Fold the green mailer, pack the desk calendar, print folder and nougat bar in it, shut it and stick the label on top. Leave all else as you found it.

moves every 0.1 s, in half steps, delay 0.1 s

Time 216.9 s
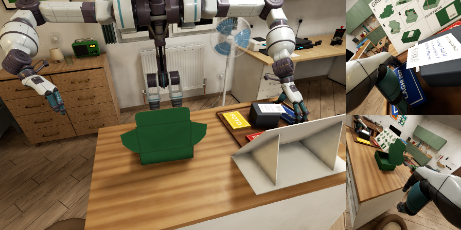C535 R368611425515598491578483440024t521527653i522589654m508555593e304525544 L645655462502600496465504594119t521526645i530360649m506359649e646542586

Li499517506m500508502
hold
L502498500500500500500
L500486502502500502500
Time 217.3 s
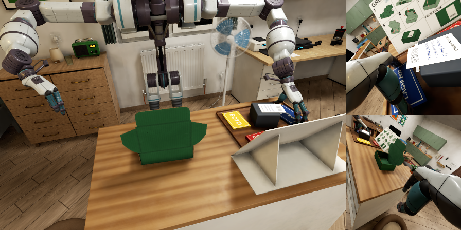C535 R368611425515598491578482440024t521527653i522589654m508555593e304525544 L645655462502600496465504594119t521527645i530361649m506360649e646542586

L502470502504500502500
L510440500
L516414498
L512400496
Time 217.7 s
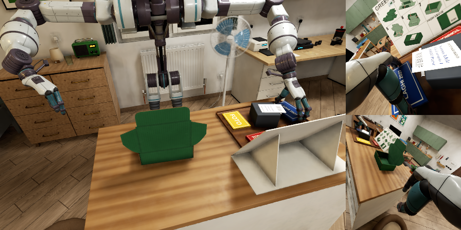C535 R368611425515598491578482440024t521527653i522589654m508555593e304525544 L647644462501600497465503594119t522527645i530361649m506361650e646536589

L500406496
L478424492502506502500
L458446485502514502500
L432472475500520500500t498492502i499518505m501505501
